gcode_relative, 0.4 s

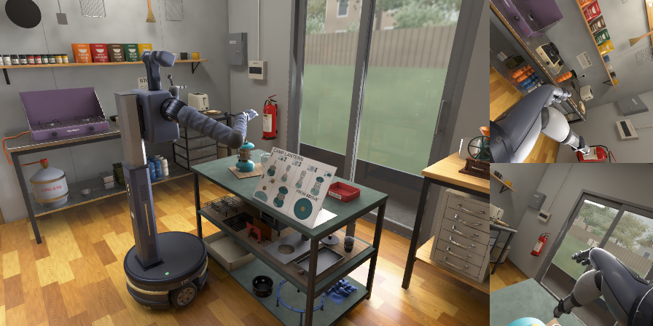R 599 -131 1074, 51 46 -73, 68 30 67, 96, tips 15 -12 123, 21 106 124, 4 106 125, -13 107 122, -28 104 102. L 441 487 1248, 92 40 3, 38 -89 26, 96, tips 15 12 123, 21 -106 124, 4 -106 125, -13 -107 122, -28 -104 102. Base. Camera -606 -1650 1503, 57 74 -35, 79 -61 -1

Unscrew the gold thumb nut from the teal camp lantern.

T1 G91 G1 X-15.4 Y-16.2 Z-36.9 A10.1 B21.2 C-6.2 S96.0
